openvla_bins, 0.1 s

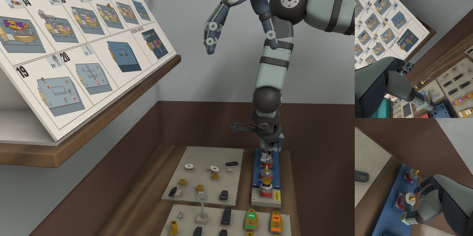R 268 118 1025, 3 92 39, 52 -35 78, 20, tips 14 17 91, 14 61 92, 5 37 54, -8 34 49. L 104 -117 551, 6 94 34, 99 -3 -10, 81, tips 13 10 103, 18 -89 104, 3 -89 105, -11 -90 102. Base. Camera 1320, -6 -94 -34

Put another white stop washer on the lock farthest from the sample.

128 128 128 128 128 128 64 128 128 128 128 128 128 128 128 128 128 128 128 128 128 128 128 128 128 255 128 128 128 128 128 128 128 128 128 128 128 128 128 128 128
